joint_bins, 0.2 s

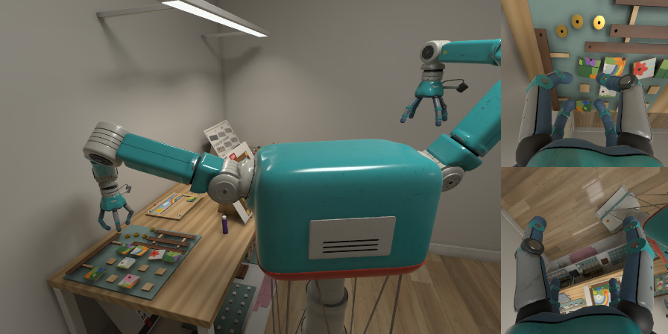R joints 17 146 1 106 -31 93 105, 279 -396 464, 0 0 -100, 0 100 0, 126, tips 0 -73 123, 72 0 123, 0 72 123, -72 0 123. L joints 6 114 -49 82 -54 57 -91, 245 719 126, -1 0 -100, 47 -88 -1, 49, tips 0 31 123, 31 0 123, 0 -31 123, -31 0 123. Torso joints 518. Base. Camera -623 226 654, 94 -1 -35, -3 -100 -4

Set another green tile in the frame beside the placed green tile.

128 128 128 128 128 128 128 255 128 128 128 128 128 128 128 128 128 128 128 128 117 147 98 135 171 104 141 100 128 128 128 128 128 128 128 128 128 128 128 128 128 128 128 128
